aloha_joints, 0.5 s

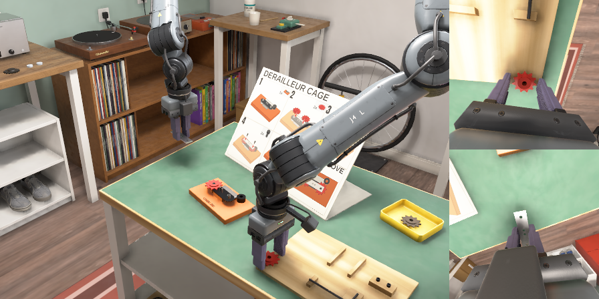R joints 59 38 -119 88 -41 -22 41, 345 -244 945, 0 0 -100, 100 10 0, 21. L joints 19 28 -55 62 -44 -40 6, 367 242 862, 0 0 -100, 98 18 0, 55. Torso joints 751. Base. Camera 830 819 1539, -45 -75 -49, -86 51 0
[0.339, 0.493, -0.962, 1.074, -0.768, -0.705, 0.107, 0.59, 1.037, 0.666, -2.073, 1.540, -0.709, -0.390, 0.712, 0.23, 0.751, 0.000, 0.000, 0.000]

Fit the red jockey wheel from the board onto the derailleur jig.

[0.337, 0.497, -0.959, 1.084, -0.774, -0.710, 0.112, 0.37, 1.037, 0.665, -2.073, 1.540, -0.709, -0.391, 0.713, 0.00, 0.751, 0.000, 0.000, 0.000]
